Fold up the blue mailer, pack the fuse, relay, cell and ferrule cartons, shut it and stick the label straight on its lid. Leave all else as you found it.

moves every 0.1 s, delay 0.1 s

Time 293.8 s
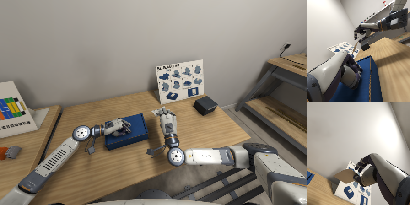C545 R512610342492539592487408537016t515532624i524562626m507562625r490540566l478539559e603607285 L466633327557580517431558456000t521456580i518452625m506456574r490460566l478461560e384613239 E500545

Rt500499500
hold
hold
hold
R500500502
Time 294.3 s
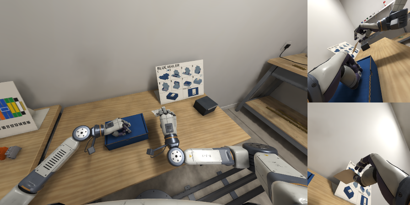C545 R512610342492539592487408537016t515531625i524562626m507562625r490540566l478539559e603607285 L466633327557580517431558456000t521456580i517452625m506456574r490460566l478461560e384613239 E500545

hold
Rt500501500
hold
Li500501500
hold
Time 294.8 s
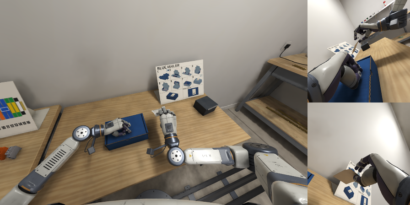C545 R512610342492539592487408537016t515531625i524562626m507562625r490540566l478539559e603607285 L466633327557580517431558456000t521456580i517452625m506456574r490460566l478461560e384613239 E500545

L498493500
L494478499499499501500
L482471497499497502500
L468477494498495504500
R500500499 L460484492498494505500
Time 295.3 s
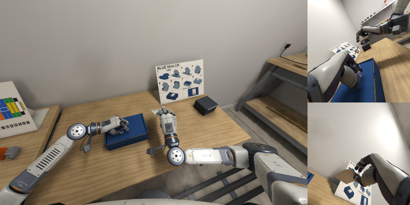C545 R512610342492539592487408537016t515532625i524562626m507562625r490540566l478539559e602607284 L462626326555582517431556454000t521456580i517452624m506456574r490460566l478461560e379608238 E500545

L457486492498494505500
L457487492498494505500
L457487491498493505500
Rt499500499 L458487491498493505500
L458487492498493505500
